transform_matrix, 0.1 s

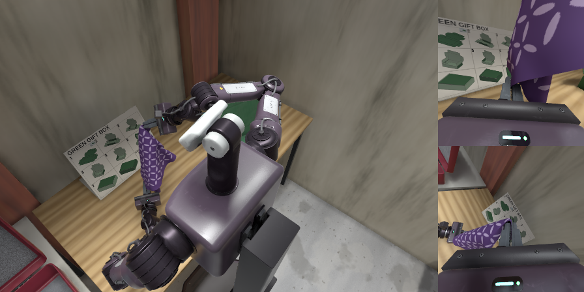R 505 -112 1286, 76 37 -53, 65 -44 63, 2. L 541 -47 908, 82 -58 -3, -58 -82 0, 2. Base. Camera -177 302 2073, 40 -50 -77, -77 -64 1
right matrix: -0.001 0.646 0.763 0.505 0.819 -0.437 0.371 -0.112 0.573 0.626 -0.528 1.286; gripper: 0.002
left matrix: 0.023 -0.576 0.817 0.541 -0.011 -0.817 -0.576 -0.047 1.000 0.004 -0.026 0.908; gripper: 0.002
base: 0.000 0.000 0.000

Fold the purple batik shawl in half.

right matrix: -0.001 0.645 0.764 0.505 0.819 -0.437 0.371 -0.112 0.573 0.626 -0.528 1.286; gripper: 0.004
left matrix: 0.026 -0.576 0.817 0.540 -0.015 -0.817 -0.576 -0.043 1.000 0.003 -0.030 0.909; gripper: 0.000
